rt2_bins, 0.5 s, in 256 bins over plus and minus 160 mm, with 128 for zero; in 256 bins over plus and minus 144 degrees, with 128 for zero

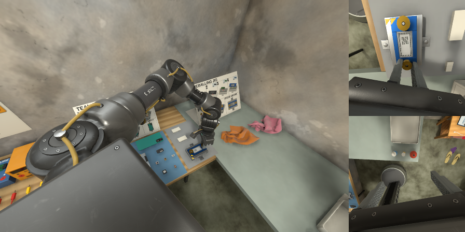R 460 -387 446, 0 0 -100, 0 -100 0, 110. L 543 262 46, 0 0 -100, 55 84 0, 22. Base. Head 46 44. Camera 107 59 718, 50 52 -70, 72 -70 0

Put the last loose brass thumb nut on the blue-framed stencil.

0 128 128 128 128 128 128 0 128 128 128 128 128 71 221 128 128 128 128 128
